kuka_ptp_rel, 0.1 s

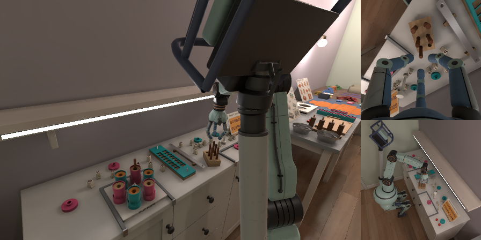R joints 31 1 100 7 67 -48, 376 -205 139, 1 0 -100, 97 25 0, 36, tips 0 -26 146, 22 13 146, -23 13 147. Torso joints 88. Base. Camera -148 510 573, 70 -61 -38, -64 -76 5

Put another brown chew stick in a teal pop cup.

PTP_REL {A1 -0.18, A2 0.23, A3 0.81, A4 0.02, A5 -1.06, A6 0.04}
GRIP(26.7)
